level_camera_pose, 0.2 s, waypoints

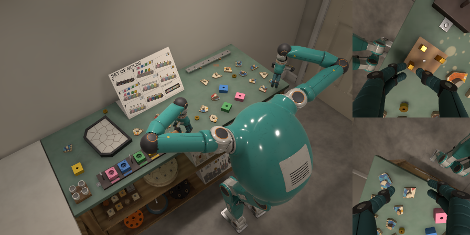R 523 1245 1303, 1 100 0, -42 0 -91, 67, tips 0 -43 145, 12 42 147, -12 42 147. L -55 1305 990, 0 100 0, -89 0 45, 19, tips 0 18 146, 12 -18 147, -12 -17 147. Base. Camera 1354, -6 76 64, 100 7 0
R631811576501600500458500409067t500500500i500500500m500500500 L486826497500600500411500545019t500500500i500500500m500500500 B500500500

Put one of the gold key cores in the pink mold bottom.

R631811576501600500458500409068 L486829497500600500411500545019
